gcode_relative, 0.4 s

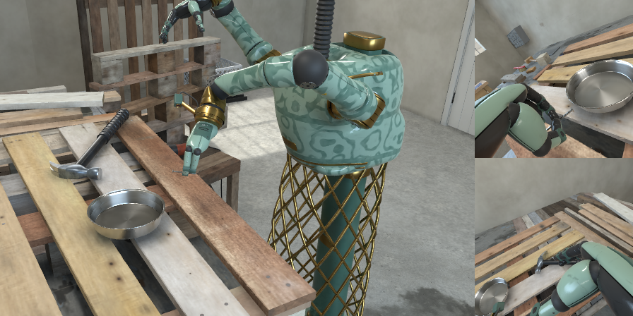R 377 -120 448, 43 66 -62, 67 -69 -27, 81, tips 13 -10 103, 18 89 104, 3 90 105. L 479 122 211, 29 -3 -96, -51 -85 -13, 0, tips 15 -33 90, 16 -43 91, 5 -37 54. Camera 830 920 674, -46 -78 -44, -87 50 3

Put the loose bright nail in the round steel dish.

T2 G91 G1 X43.4 Y1.2 Z5.9 A4.5 B-9.1 C-12.0 S0.0
T2 M100 (index) 0.3 1.6 -0.2
